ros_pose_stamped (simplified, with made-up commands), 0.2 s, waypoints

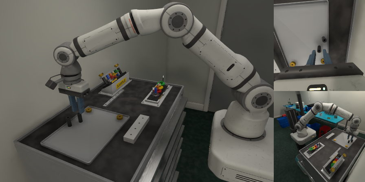R 673 253 65, 0 0 -100, 100 -2 0, 24. Base. Camera 207 726 457, 36 -81 -46, -92 -40 -2
pose: {position: {x: 0.6731, y: 0.2533, z: 0.0649}, orientation: {x: 0.715, y: 0.699, z: 0.000, w: 0.002}}
gripper: {position: 0.0243}
base: {forward: 0.0000, left: 0.0000, turn_left: 0.000}

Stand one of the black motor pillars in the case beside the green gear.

pose: {position: {x: 0.6732, y: 0.2532, z: 0.0648}, orientation: {x: 0.715, y: 0.699, z: 0.001, w: 0.002}}
base: {forward: 0.0003, left: 0.0000, turn_left: 0.000}
